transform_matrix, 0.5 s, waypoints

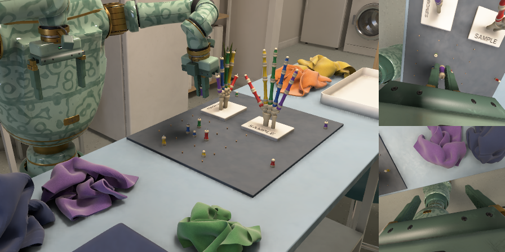R 381 -156 1040, 0 0 -100, 0 -100 0, 110. L 486 269 942, 2 17 -99, 100 1 2, 14. Base. Camera 1238 -661 1391, -59 68 -43, 75 66 2
right matrix: 1.000 0.000 -0.002 0.381 0.000 -1.000 0.001 -0.156 -0.002 -0.001 -1.000 1.040; gripper: 0.110
left matrix: -0.018 1.000 0.017 0.486 0.986 0.015 0.166 0.269 0.166 0.020 -0.986 0.942; gripper: 0.014
base: 0.000 0.000 0.000

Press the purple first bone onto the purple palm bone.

right matrix: 1.000 0.000 0.000 0.381 0.000 -1.000 0.000 -0.156 0.000 0.000 -1.000 1.040
left matrix: -0.013 1.000 0.008 0.453 0.956 0.010 0.292 0.365 0.292 0.012 -0.956 0.997; gripper: 0.000
